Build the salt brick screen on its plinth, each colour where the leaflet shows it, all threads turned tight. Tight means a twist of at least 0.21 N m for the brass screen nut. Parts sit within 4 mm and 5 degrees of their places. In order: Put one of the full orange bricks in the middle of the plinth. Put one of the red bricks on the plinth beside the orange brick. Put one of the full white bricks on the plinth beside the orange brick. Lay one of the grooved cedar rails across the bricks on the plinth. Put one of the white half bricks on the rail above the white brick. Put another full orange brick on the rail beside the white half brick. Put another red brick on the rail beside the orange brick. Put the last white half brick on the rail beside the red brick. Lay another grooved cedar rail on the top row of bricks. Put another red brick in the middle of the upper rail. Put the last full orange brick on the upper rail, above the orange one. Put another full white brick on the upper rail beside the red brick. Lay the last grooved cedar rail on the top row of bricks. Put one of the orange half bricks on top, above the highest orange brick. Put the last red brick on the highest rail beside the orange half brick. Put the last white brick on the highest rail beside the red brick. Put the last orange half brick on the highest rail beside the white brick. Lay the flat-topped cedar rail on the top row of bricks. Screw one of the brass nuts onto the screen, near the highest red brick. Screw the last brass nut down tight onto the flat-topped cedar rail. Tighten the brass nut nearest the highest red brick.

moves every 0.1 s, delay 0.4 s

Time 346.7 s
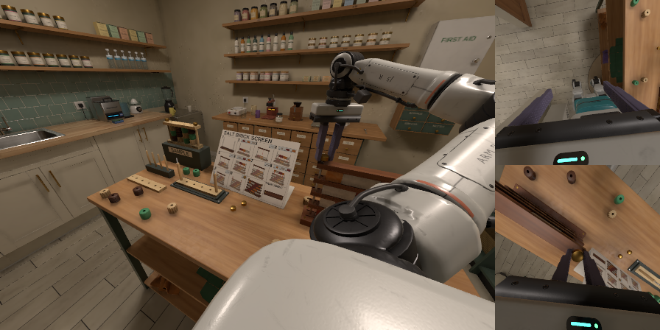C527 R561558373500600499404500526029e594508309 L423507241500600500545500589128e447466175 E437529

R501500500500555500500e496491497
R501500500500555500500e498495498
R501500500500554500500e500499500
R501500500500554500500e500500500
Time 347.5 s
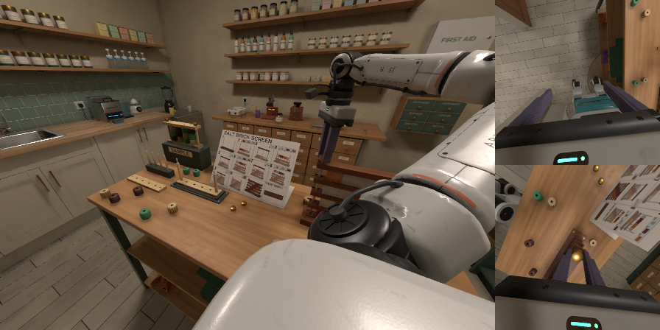C527 R561559373500600499523501597029e591500305 L423507241500600500545500589128e447467175 E437529

R501500500500555500500e499498499
R501500500500555500500e501501500
R501500500500554500500e499498499
R501500500500554500500e500500500
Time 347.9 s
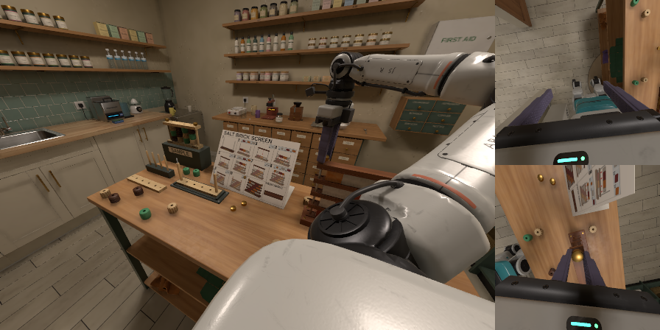C527 R561558373500600499587500550029e591500306 L423507241500600500545500589128e447467175 E437529

R501500500500555500500e500499500
R501500500500555500500e500500500
R501500500500555500500e501502500
R501500500500554500500e500500500
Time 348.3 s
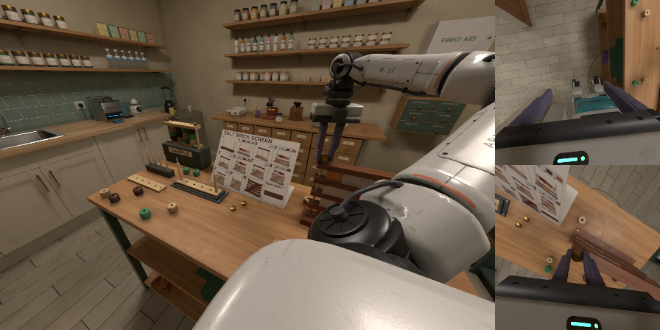C527 R561558373500600499592500461029e591500305 L423507241500600500545500589128e447466175 E437529

R501500500500554500500e501502500
R501500500500555500500e499498499
R500500500500555500500e500499499
R501500500500551500500e499497499
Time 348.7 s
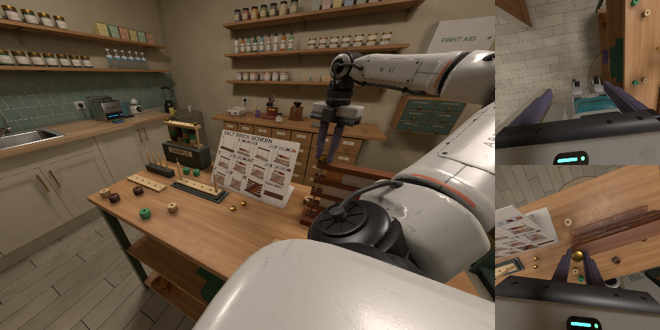C527 R561559373500600499534499406029e591500305 L423507241500600500545500589128e447466175 E437529

R501500500500531500500
R501500500500511500500
hold
hold
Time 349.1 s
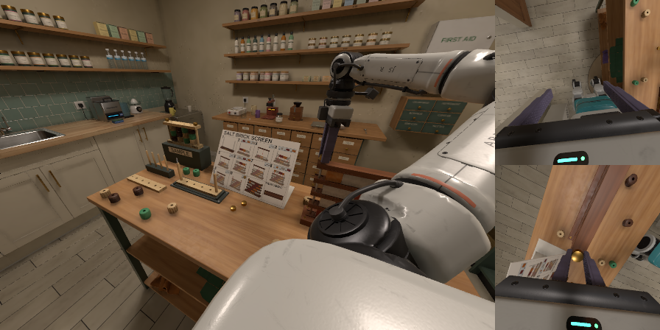C527 R561559373500600499464499407029e591500305 L423507241500600500545500589128e447466175 E437529

R500501500500500500511
hold
hold
hold
